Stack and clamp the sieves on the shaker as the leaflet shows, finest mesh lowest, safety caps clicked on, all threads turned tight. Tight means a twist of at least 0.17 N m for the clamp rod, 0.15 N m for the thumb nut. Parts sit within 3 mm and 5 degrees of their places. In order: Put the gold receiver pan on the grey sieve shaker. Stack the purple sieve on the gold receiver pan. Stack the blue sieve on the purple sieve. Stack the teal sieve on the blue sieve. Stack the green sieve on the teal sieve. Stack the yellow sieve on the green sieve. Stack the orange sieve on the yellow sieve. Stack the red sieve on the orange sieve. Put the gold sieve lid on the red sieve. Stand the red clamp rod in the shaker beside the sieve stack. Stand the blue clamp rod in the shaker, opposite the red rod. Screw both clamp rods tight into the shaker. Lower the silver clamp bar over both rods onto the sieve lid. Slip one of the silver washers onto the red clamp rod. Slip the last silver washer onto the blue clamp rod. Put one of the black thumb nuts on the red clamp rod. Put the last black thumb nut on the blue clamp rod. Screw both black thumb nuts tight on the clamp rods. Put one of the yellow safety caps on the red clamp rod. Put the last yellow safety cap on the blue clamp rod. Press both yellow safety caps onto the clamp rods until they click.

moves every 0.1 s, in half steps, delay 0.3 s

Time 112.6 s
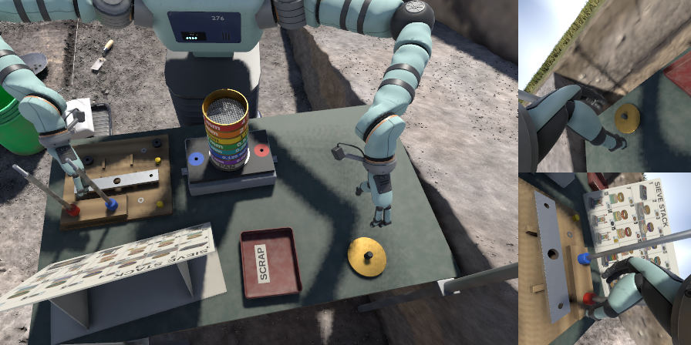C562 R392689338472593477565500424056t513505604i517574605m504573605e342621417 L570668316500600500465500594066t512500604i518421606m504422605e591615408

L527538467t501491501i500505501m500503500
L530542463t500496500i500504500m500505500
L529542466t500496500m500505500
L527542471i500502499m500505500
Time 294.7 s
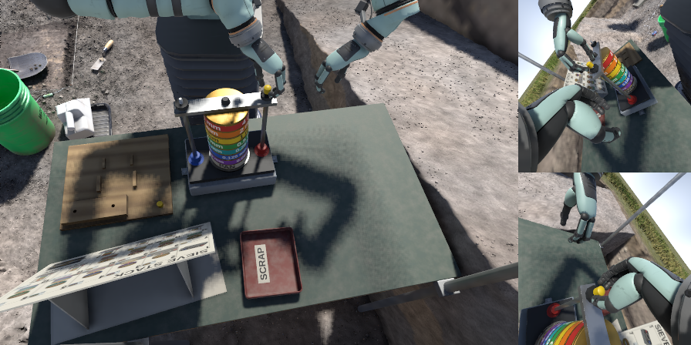C562 R511631372500600500577500436021t512523604i518556605m504556605e418586381 L548641384499600500586501551037t513485604i518437605m503436605e602578456

R448492474
R425514462i500501500m500501500
R412528457
R409534454t500499500i500502500
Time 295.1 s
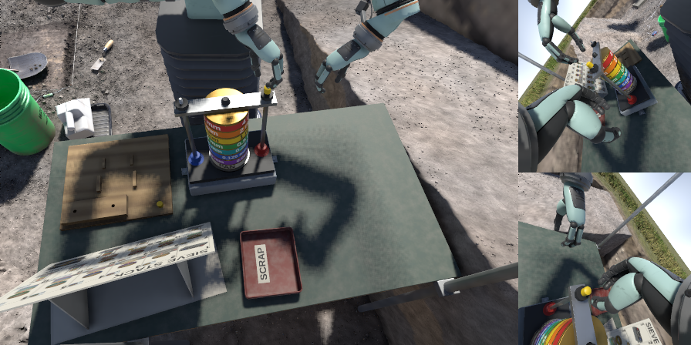C562 R508624370500600500577500436023t512522604i518556605m504557605e416581382 L549641384499600500586501551037t513485604i518437605m503436605e602578456

R411536453i500501500
R411538455i500501500m500501500 L492490501500498500500t500499500m500501500
R411540455 L481478497
R413544454t501499500i500501500 L459466489499498498500
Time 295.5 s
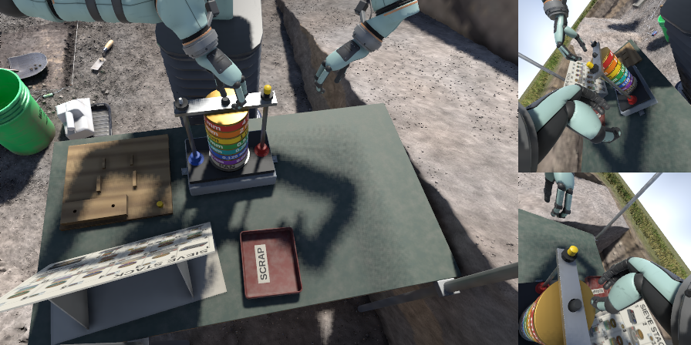C562 R489631360501600500577500437024t512521604i518558605m504558605e398587382 L548641384499600500586501551037t513485604i518437605m503436605e602578456

R414550456 L431458479499496498500t500491499i500506499m500503499
R417556457t500498500i500501500m500501500 L412458472500494500500t500498500i500502500m500502500
R422562459 L405460471500492500500t500498500i500501500
R430568462i500501500 L405462471500492500500t501490498i500506499m500504499
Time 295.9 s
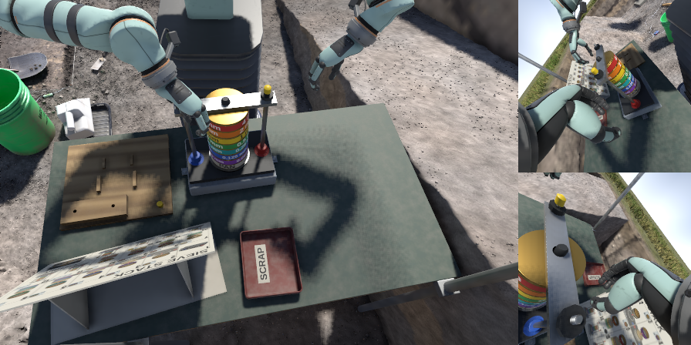C562 R470641349501600500577500437026t513520604i518559605m504559605e383595386 L542636382500600500585500552035t513484604i518437605m503437605e602580454

R437574468 L406466473500494500500t500500501i500501500m500502500
R443582472498500501500m500501500 L421476477500494500500t499498501i500503501m500504501
R449590476 L446492486t500497500i500502500m500501500
R460594482t500499500i500501500m500501500 L469500494t501483495i500511497m500506498
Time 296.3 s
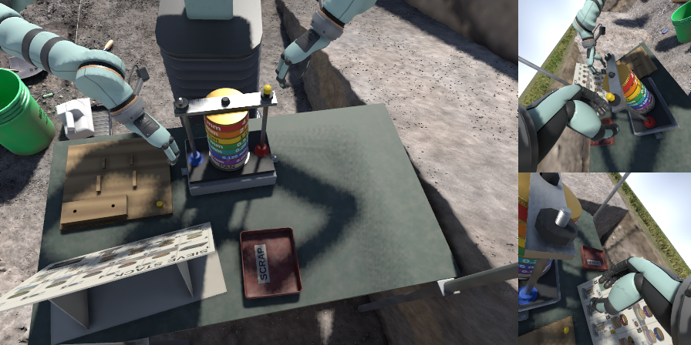C562 R454655340501600501577500437028t513519604i518560605m504560605e373604391 L522628375501600500582499557023t513477603i518442605m503441605e599590435

R470596486t500499501 Lt500497499i500502499m500502499
R478600490m500501500 Lt501491497i500506498m500504499
R484602494 Lt499509502i500496502m500499501
R490594498t500499500i500501500 Lt499508502i500496502
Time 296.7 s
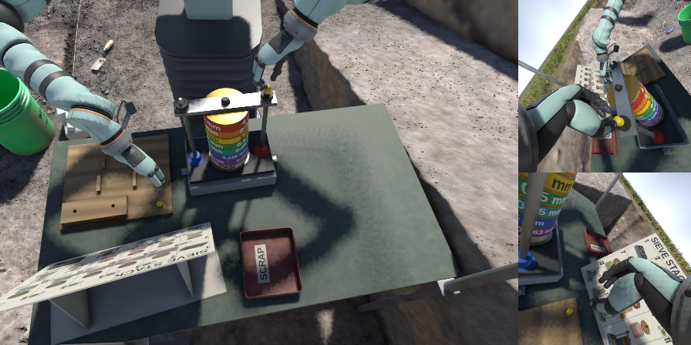C562 R444676335500600500577500437030t512518604i518560605m504561605e371615395 L511627371501600500581499558010t514469602i518448604m503445604e593593421

R496576500
R498548501 L499498503
R499518503
R501500502
